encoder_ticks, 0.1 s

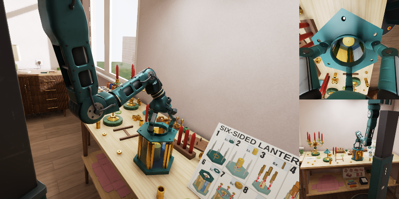R joints 16 4 109 -28 -84 -139, 412 -152 188, 0 0 -100, -47 88 0, 90, tips 0 -57 152, 45 26 152, -45 26 152. Torso joints 832. Base. Camera -193 -369 544, 86 39 -33, 44 -90 9
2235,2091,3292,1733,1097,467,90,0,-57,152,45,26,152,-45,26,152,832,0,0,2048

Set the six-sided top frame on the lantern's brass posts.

2235,2087,3282,1732,1110,474,76,0,-33,150,11,6,142,-13,8,143,832,0,0,2048
